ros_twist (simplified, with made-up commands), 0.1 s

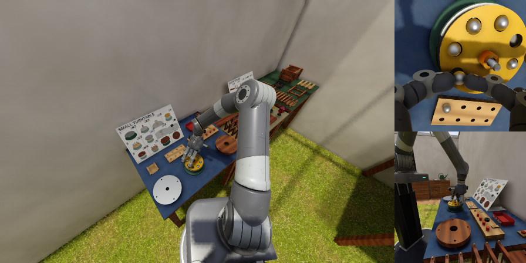R 520 127 871, -16 13 -98, -74 64 21, 11, tips 0 -19 158, 30 95 176, 0 15 160, -30 95 176. Base. Camera 18 150 1703, 66 -6 -75, -9 -100 0

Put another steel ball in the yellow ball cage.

twist: {linear: {x: 0.000, y: 0.000, z: 0.000}, angular: {x: 0.00, y: 0.00, z: -0.09}}
gripper: {position: 0.000}
thumb: {thumb_x: 0.000, thumb_y: -0.020, thumb_z: 0.010}
index: {index_x: 0.000, index_y: 0.000, index_z: 0.000}
middle: {middle_x: 0.000, middle_y: 0.040, middle_z: 0.020}
ring: {ring_x: 0.000, ring_y: 0.000, ring_z: 0.000}
cmd_vel: {linear: {x: 0.000, y: 0.000}, angular: {z: 0.00}}
